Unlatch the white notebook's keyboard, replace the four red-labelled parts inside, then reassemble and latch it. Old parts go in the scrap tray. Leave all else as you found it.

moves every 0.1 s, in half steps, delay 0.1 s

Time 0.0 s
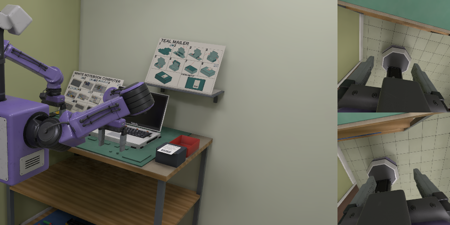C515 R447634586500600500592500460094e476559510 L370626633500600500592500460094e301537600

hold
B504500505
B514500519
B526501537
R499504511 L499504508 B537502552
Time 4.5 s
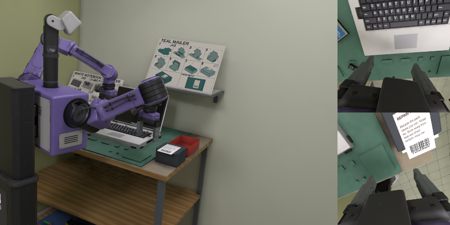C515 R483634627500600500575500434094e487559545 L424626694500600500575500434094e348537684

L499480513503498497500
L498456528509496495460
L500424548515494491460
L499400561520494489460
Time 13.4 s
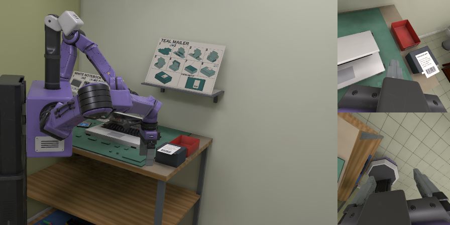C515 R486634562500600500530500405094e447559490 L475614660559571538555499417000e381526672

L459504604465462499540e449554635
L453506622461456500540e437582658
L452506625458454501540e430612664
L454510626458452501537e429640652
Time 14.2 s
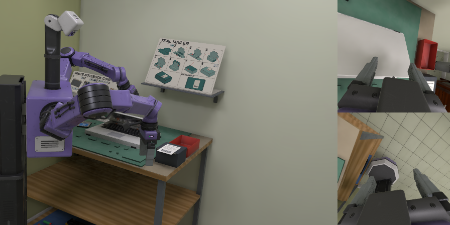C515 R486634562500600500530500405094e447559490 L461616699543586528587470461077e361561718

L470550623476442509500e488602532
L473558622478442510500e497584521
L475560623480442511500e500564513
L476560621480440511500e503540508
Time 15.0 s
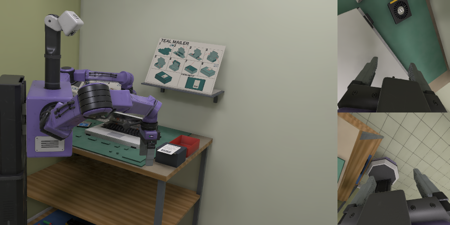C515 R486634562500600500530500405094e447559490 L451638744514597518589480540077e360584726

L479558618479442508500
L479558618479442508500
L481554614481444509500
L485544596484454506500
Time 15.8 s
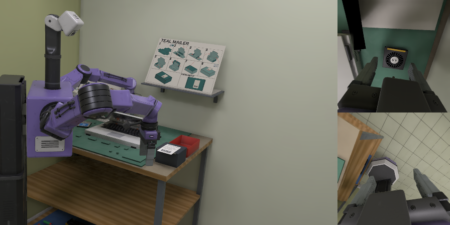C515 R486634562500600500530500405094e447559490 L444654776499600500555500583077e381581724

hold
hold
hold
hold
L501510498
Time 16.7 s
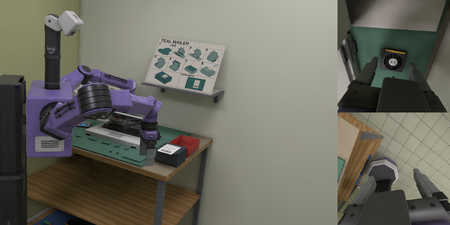C515 R486634562500600500530500405094e447559490 L445657776500600500555500584077e382582724

L500524500
hold
hold
hold
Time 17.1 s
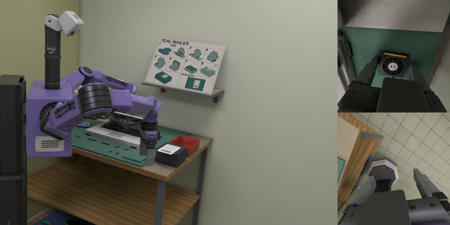C515 R486634562500600500530500405094e447559490 L445662776500600501555500584077e383583724

L500500500500500500460
L500502500500500500460
L500502500500500500460
L500502500500500500490
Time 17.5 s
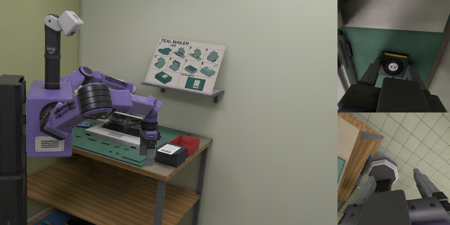C515 R486634562500600500530500405094e447559490 L445662776500600501555500584063e383583724

L500502500500500500490
L500502500500500500490
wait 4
L500480500
L501456494500502500500e484488501
L502432468500518500500e461480504
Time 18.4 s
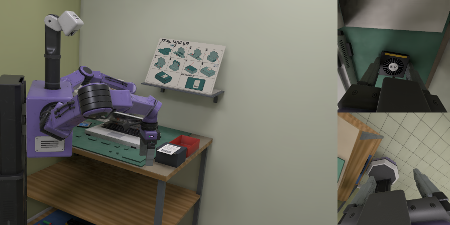C515 R486634562500600500530500405094e447559490 L445659776500600501555500583063e382582724

L503420435500536500500
L505416408500552500500
L504420394497560501500
L505424388497562501500
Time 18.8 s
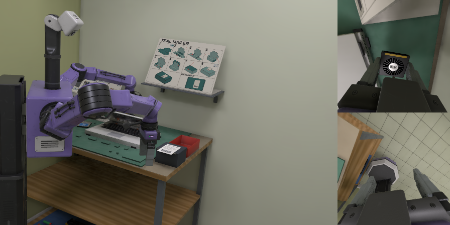C515 R486634562500600500530500405094e447559490 L445647765501600501572499569063e373579725

L505426388497564501500e461496500
L505426388499564502500e470498499
L505426388499564502500e481494498
L505426388499564502500e491484496
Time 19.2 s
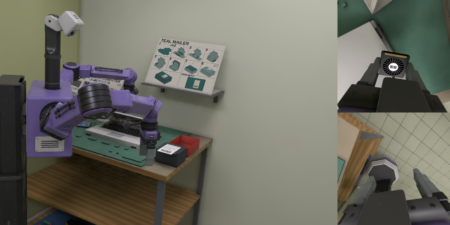C515 R486633562500600500530500405094e447559490 L446632743501600501595499532063e364578725

L505426388499564502500e499476493
L505426388499564502500e504468491
L505426388499564502500e509462489
L506428386499564502500e515458487
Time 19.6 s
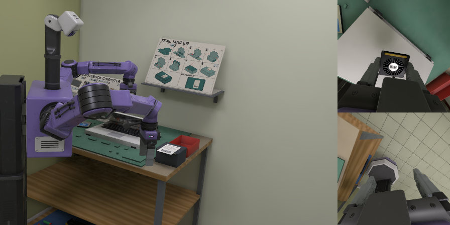C515 R486634562500600500530500405094e447559490 L447619723501600501600499493063e363573723

L505432383499564502500e520456485
L505446379499568502500e523458484
L503464374497570501500e527462484
L500492370497570501500e530472487
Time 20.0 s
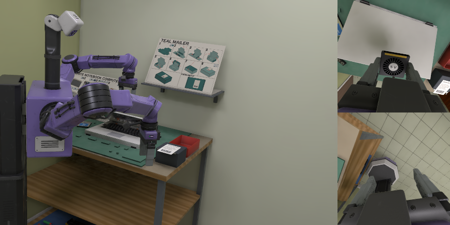C515 R486634562500600500530500405094e447559490 L448609702500600502589500454063e367566721

L498516369497570501500e534480489
L497538371497568501500e539486491
L495552375497566501500e546490490
L495558377497564501500e553490489
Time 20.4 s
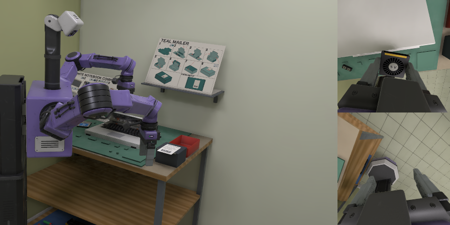C515 R486634562500600500530500405094e447559490 L448614680500600501563501422063e374563719

L494558383497562501500e559490485
L495548399497552501500e558492484
L495536423497540501500
L497522454498524499500
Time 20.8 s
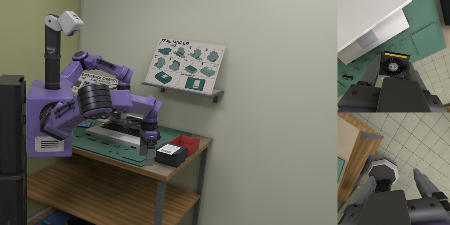C515 R486634562500600500530500405094e447559490 L447622662500600501534501406063e383561716

hold
hold
hold
hold
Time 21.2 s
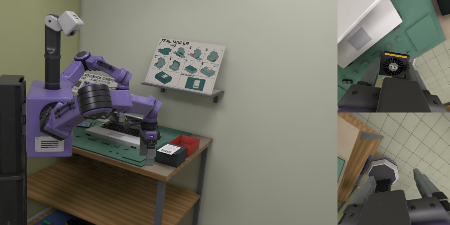C515 R486634562500600500530500405094e447559490 L447624659500600500530500404063e385561716

L501500498
B500500506
B500500516
B500500528
L498500504 B500500539
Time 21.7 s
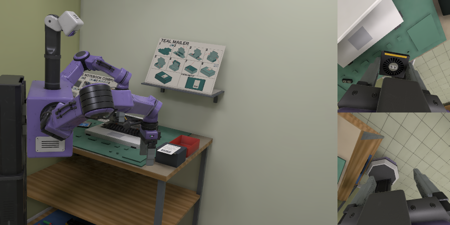C515 R487634565500600500533500406094e451559494 L445624661500600501532501405063e380561716

R500500504 B500500549
B500500558
L497500501 B500500565
B500500571
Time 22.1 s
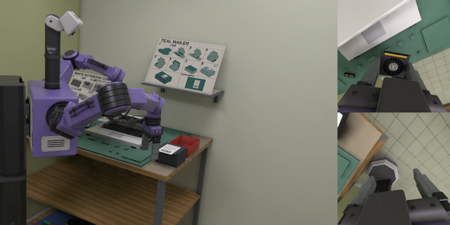C515 R489634584500600500547500412094e466559509 L433624672500600500546500411063e358561716

B500500576
B500500579
B500500580
B500500579
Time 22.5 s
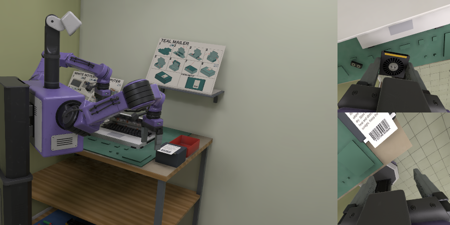C515 R487634611500600500566500424094e482559533 L412624684500600500565500424063e330561710

B500500577
B500500573
B500500567
B500500560
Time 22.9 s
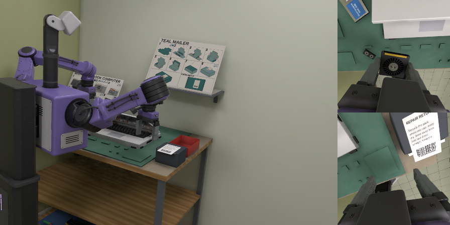C515 R481634634500600500579500439094e490559553 L393624691500600500579500439063e310561702

B500500552
B500500542
B500500531
R501500498 L503500499 B500500520
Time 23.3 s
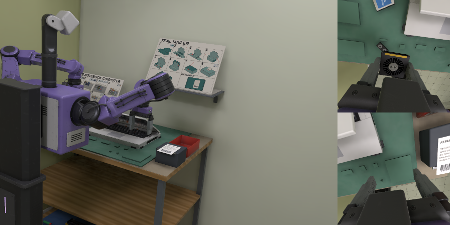C515 R472634651500600500588500452094e494559573 L376624694500600500588500452063e293561691

B500500509
R502500496
L503498499
hold
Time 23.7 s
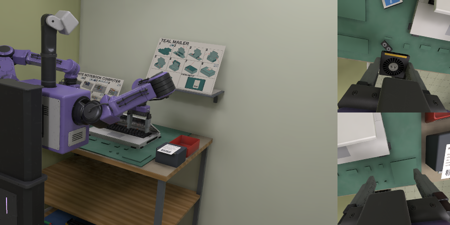C515 R470634655500600500590500456094e495559577 L373624694500600500589500455063e290561688

hold
hold
L496518514
L490538531
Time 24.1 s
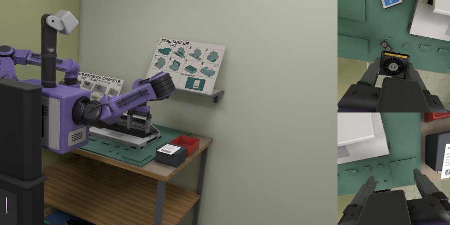C515 R470634655500600500590500456094e495559577 L373624694500600500589500455063e290561688

L484566554
L478584571
L475598583500498500500e489560524
L474602585
